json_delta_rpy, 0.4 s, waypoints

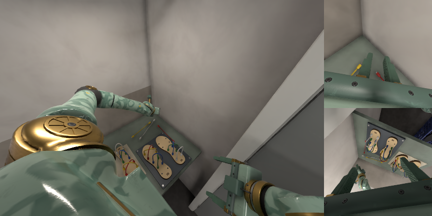R 310 37 306, 18 63 -76, -83 -32 -46, 100. L 496 558 161, 62 39 -67, 53 -85 0, 26. Base. Head 46 39. Camera 91 62 706, 54 56 -63, 72 -70 0

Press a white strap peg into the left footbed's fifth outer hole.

{"right": {"position": {"x": 0.1, "y": -0.1, "z": -0.1}}, "left": {"position": {"x": 18.4, "y": 50.3, "z": -92.5}, "rotation": {"roll": -0.2, "pitch": 0.0, "yaw": 0.5}}}
